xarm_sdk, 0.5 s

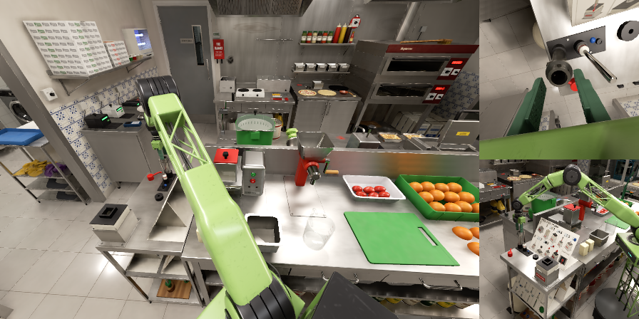R 1015 -223 181, 0 1 -100, -64 77 0, 44. Camera -1 131 871, 55 -58 -60, -73 -69 0
arm.set_servo_cartesian([1015.1, -223.2, 180.6, 179.9, 0.3, -140.1])
arm.set_gripper_position(360)

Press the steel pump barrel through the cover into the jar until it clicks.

arm.set_servo_cartesian([1015.1, -222.7, 160.6, 179.9, 0.3, -140.1])
